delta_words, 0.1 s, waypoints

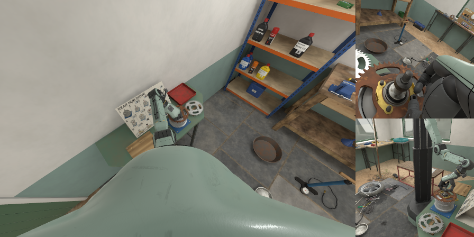R -16 830 537, 8 99 12, 84 0 -54, 6, tips 22 38 130, 24 73 131, 8 53 83, -13 49 74. Base. Head -3 58. Camera 973, 0 85 53, 100 0 0

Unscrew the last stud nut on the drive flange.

R left 1 down 1 tipnear 1 cw 16 close 1t500501499i500500500m500500505r500500504 B500500500 E501499
